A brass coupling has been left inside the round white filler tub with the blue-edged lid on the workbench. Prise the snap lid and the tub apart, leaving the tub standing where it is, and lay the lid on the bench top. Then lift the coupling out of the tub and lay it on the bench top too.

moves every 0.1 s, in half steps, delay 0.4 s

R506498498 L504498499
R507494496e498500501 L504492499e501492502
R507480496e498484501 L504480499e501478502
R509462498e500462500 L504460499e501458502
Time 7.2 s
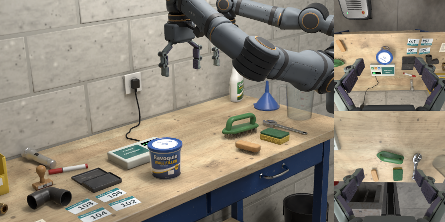C517 R556606743500600500578500562106e628560706 L509582617500600500422500437106e554561559

R509442498e498458501 L506442498e504436502
R509430498e497460505 L506430498e510420502
R509430498e495462504 L506428498e510416502
R507438499e497456503 L504436499e504428502
R506452498e500436497 L503450500e490460501
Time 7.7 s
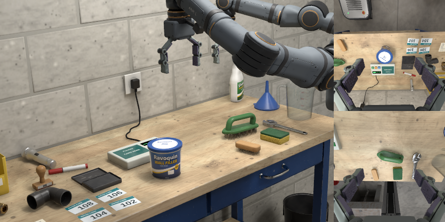C517 R556601743500600500578500562106e628556706 L509577617500600500422500437106e554555559

Re502450496 Le489484502
hold
hold
hold
hold
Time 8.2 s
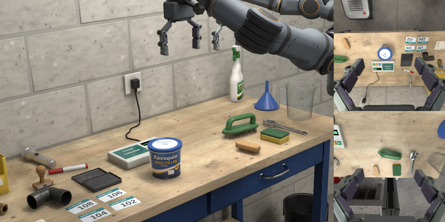C517 R556590743500600500578500562106e628548706 L509566617500600500422500437106e555544559

hold
L504500499
L500510500498506501500
L491528505495514504500
L481550511492526507500
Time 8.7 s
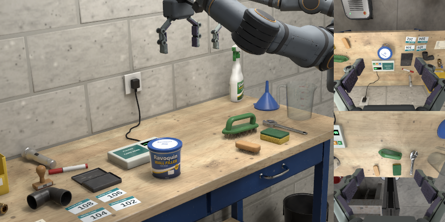C517 R556589743500600500578500562106e628544706 L509565617500600500422500437106e553544559

L472574519489538509500
L465596527485552510500
R509498498 L462618533482564513500
R509498498 L462636541481576514500e464596529
L467650550480586517500e465620536
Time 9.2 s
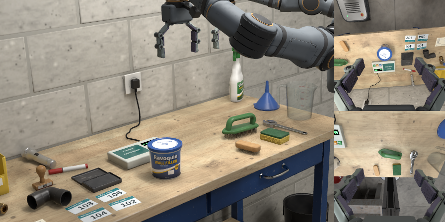C517 R556589743500600500578500562106e628545706 L506572619497600497415496447106e551549560

L474660559479594518500
L485662568477602522500
L497660576477606525500
L511652583477608525500
L526638586477606528500
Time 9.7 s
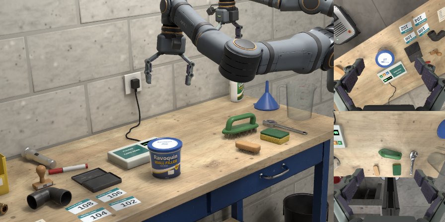C517 R556589743500600500578500562106e628545706 L497599627485598488401484496106e544568566

L541620584476602531500
L550600579476596534500
L556578568475588535500
L560556557473578536500
L559536541470566536500
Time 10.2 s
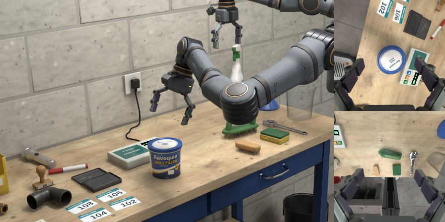C517 R556589743500600500578500562106e628545706 L498629643461592493428474564106e548599574

L556518525469554535500
L552504511469544532500
L547496499471534528500
L541490489471526525500
L534488484474518519500
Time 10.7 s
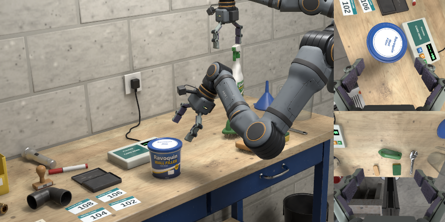C517 R556589743500600500578500562106e628545706 L508641654441581503473477594106e563621579

L527488482478512517500
L520488483484506512500
L514490488488504508500
hold
hold
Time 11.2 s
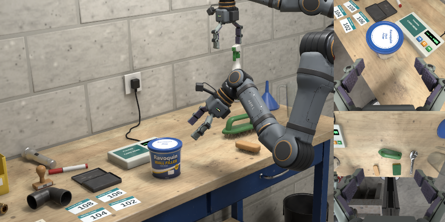C517 R556589743500600500578500562106e628545706 L517640653428569502498495600106e587636585

hold
L502498499
hold
hold
L494508500500500513500
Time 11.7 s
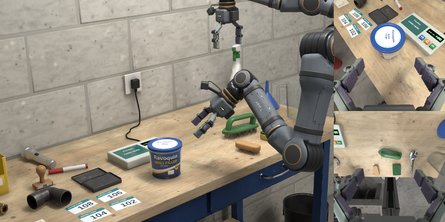C517 R556589743500600500578500562106e628545706 L518639652426567499500500600106e591637586

L486520499501500526500
L479532497500498537500
L475536495500498543500
L473536497500500545500
L473538497499500548500
L473538497499500548500
L475540498499500548500
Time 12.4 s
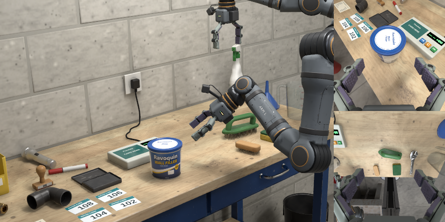C517 R556589743500600500578500562106e628545706 L515642652418557499499500600106e602639586

L476538500498502547500
L474538501500502545500
L469532501498502541500
L463524500500502537500
L457512500499502530500
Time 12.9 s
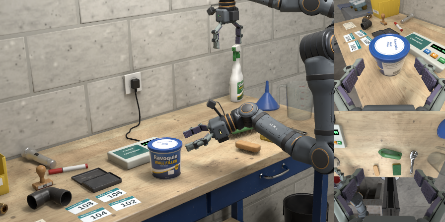C517 R556589743500600500578500562106e628545706 L509650651404529497497500600106e612639586

L455502500500502521500
L460494500
L470488499500500506500
L483490499
hold
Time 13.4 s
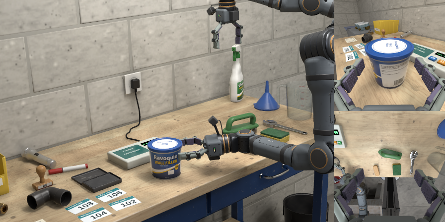C517 R556589743500600500578500562106e628545706 L502656651400504498498500600106e607640588

hold
L502498499500500500490
hold
hold
hold
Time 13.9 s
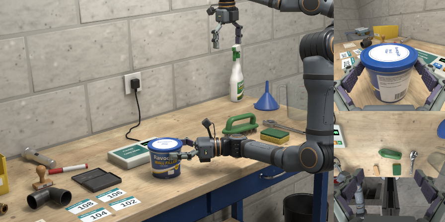C517 R556589743500600500578500562106e628545706 L496655651400500498498500600106e603639588

hold
hold
hold
L504498499501500489490
L504500499502500477500
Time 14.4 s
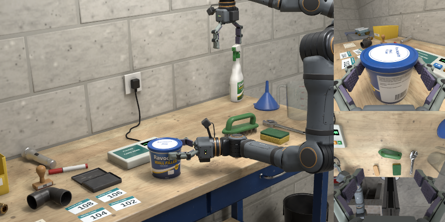C517 R556589743500600500578500562106e628545706 L496655651400500498498500600104e603639588

L506500500501500467500
L506500500501500465500
L506498500500500463500
L506498500501500462500
L506498500501500462500
L506498500501500465500
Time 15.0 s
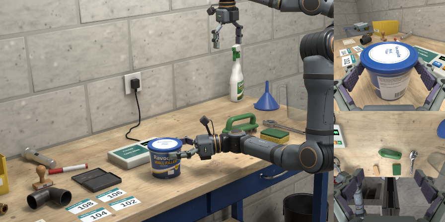C517 R557589743500600500578500562106e628545706 L496655651400510498498500600104e602639587

L504498502502502475500
L503498500
hold
hold
hold
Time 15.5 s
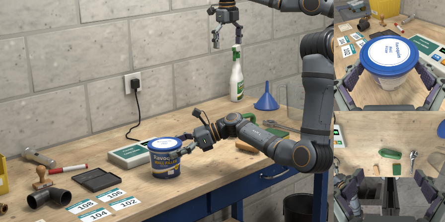C517 R556589743500600500578500562106e628545706 L497655651407537498498500600103e595637584

hold
L503498500500500500510
hold
L503498500500500497500
L513500500500502484500
L523500499502504469500
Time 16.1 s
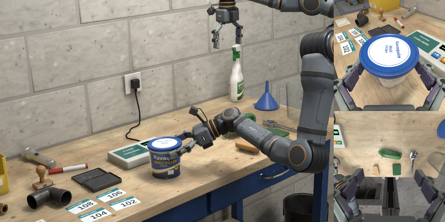C517 R556589743500600500578500562106e628545706 L497655651409541499499500600103e594637583

L531498497502508456500
L534494497499508450500
L531490497497510447500
L526490496497510447500
L519488497495510446500
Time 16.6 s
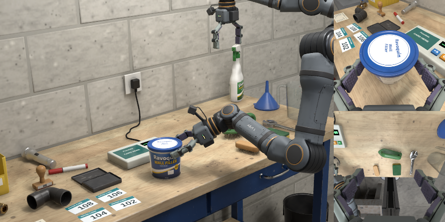C517 R556589743500600500578500562106e628545706 L500655651414552500500500600106e589635580

L512488495495510446500
L507488496495508446500
L505488493495508446500
L503486495495508446500
L503486495495508446500
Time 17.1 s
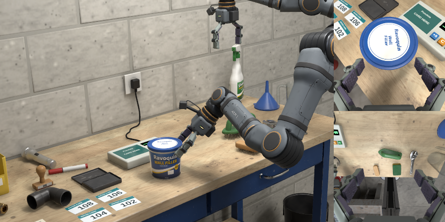C517 R556589743500600500578500562106e628545706 L504654650438578504507500600106e570623573

L503486495494508447500
L503488495494508447500
L502490496494508447500
L500492497494508450500
L502494499494508463500
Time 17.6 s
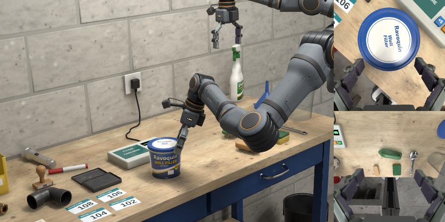C517 R556589743500600500578500562106e628545706 L504653649470595503512500599106e556612575

L503494500
hold
L504496499
hold
hold
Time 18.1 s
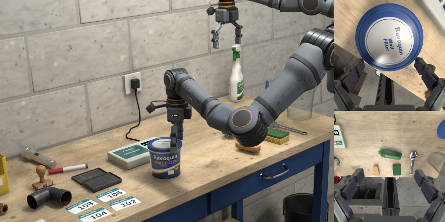C517 R556589743500600500578500562106e628545706 L503652649499600500517500599106e553613584

hold
hold
L504496499
hold
L506494498
hold
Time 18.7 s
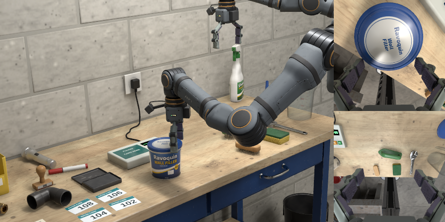C517 R556589743500600500578500562106e628545706 L504652649500600500518500598106e552614587

hold
L504498499
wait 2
L498496501500498500500
L493496501
L490494504500496500500
L491494502
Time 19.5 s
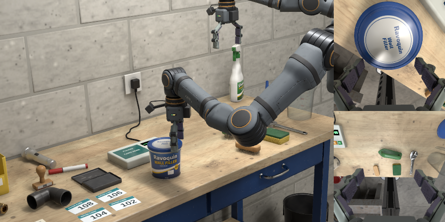C517 R556589743500600500578500562106e628545706 L504651649500600500518500598106e552614586

hold
hold
hold
L503498500501500502490
hold
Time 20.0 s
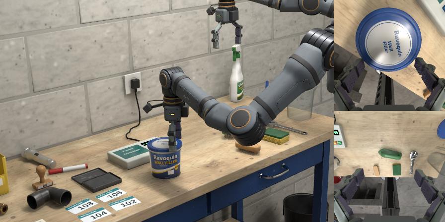C517 R556589743500600500578500562106e628545706 L502651649501600500516500599106e552614588

hold
hold
hold
L503498500500500500500
hold
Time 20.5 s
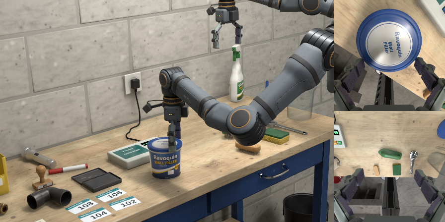C517 R556589743500600500578500562106e628545706 L502651649500600500516500599105e552614588

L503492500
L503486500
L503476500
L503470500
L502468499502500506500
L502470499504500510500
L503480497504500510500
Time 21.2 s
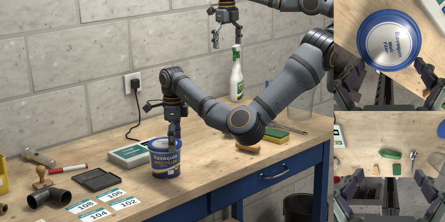C517 R556589743500600500578500562106e628545706 L502650649500600500516500599105e551614588

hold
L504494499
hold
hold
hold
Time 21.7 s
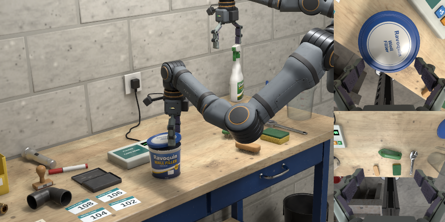C517 R556589743500600500578500562106e628545706 L502645650496600502516499599106e550611585

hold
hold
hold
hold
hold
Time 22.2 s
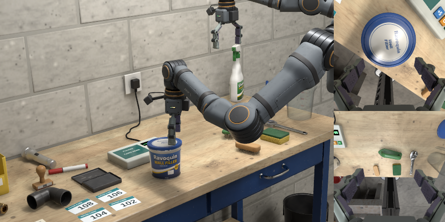C517 R556589743500600500578500562106e628545706 L502645650495600502516499599106e550611585

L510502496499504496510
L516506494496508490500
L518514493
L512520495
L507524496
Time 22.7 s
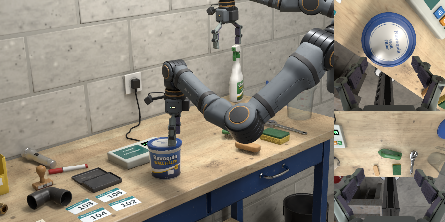C517 R556589743500600500578500562106e628545706 L502645650496600502516499599096e550611585

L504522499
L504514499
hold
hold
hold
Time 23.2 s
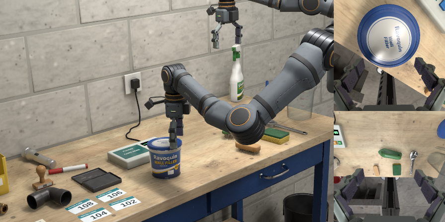C517 R556589743500600500578500562106e628545706 L504649649500600500519500598106e551612586

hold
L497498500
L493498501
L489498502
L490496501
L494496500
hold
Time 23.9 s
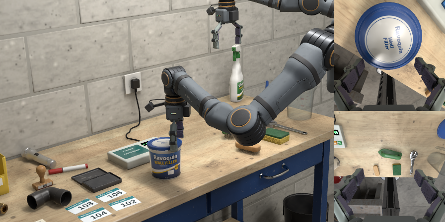C517 R556589743500600500578500562106e628545706 L503650649500600500519500598106e552613586

hold
L500498500500500500490
hold
hold
hold
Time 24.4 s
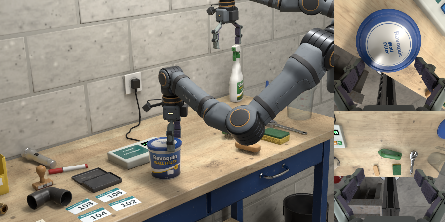C517 R556589743500600500578500562106e628545706 L501650649500600500519500598106e552614588

hold
hold
L502498499
L502492499
L502486499
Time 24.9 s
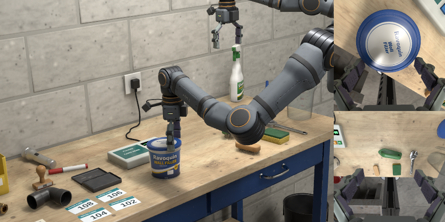C517 R556589743500600500578500562106e628545706 L501650649500600500519499598105e551614588

L503476500
L504470499500500503500
L504468499505500512500
L503472497507500520500
L502480499509500519500
L504488499505500512500
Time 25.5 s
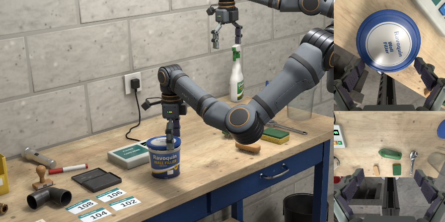C517 R556589743500600500578500562106e628545706 L501648649500600500519500598105e551613588

hold
L503496500
hold
hold
hold
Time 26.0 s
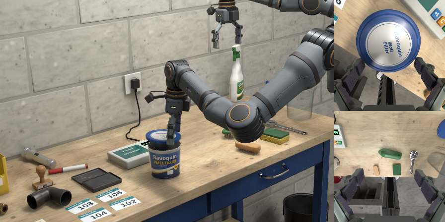C517 R556589743500600500578500562106e628545706 L501644649491599504519498598105e550609582

hold
hold
L505496496
hold
hold
hold
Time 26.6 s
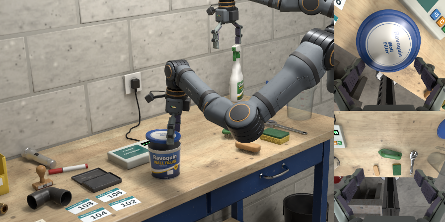C517 R556589743500600500578500562106e628545706 L501644649491599504519498598105e550609582

L522498507503500503500
L544498517507498505500
L574498531509496508500
L598496540512494511500
L614496547515494511500
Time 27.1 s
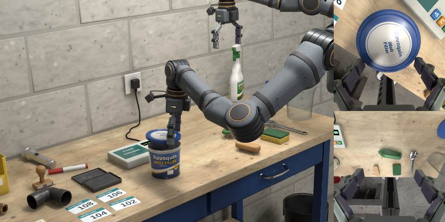C517 R556589743500600500578500562106e628545706 L501644649490599504519498598105e550609581

L621500549516494513500
L614520547512494508500
L602544541507492502500
L578576533499492490500
L558598521491492484500
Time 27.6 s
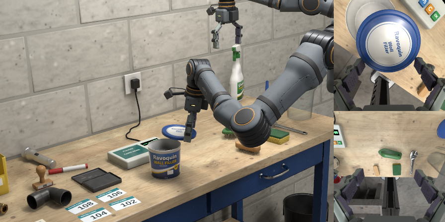C517 R556589743501600500578500562106e628545706 L519644657482598511516492598105e555613578

L540608513487494479500
L531606508486496481500
L522594504487498482500
L517578501487498482500
L511560501490500485500
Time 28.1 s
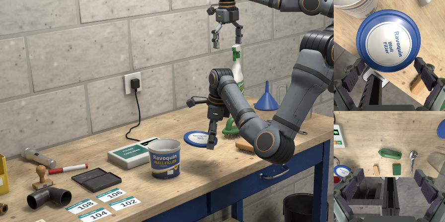C517 R556589743500600500578500562106e628545706 L534658663487599510511492599105e575632590

L507544499491500489510
L503526500495500494500
hold
hold
hold
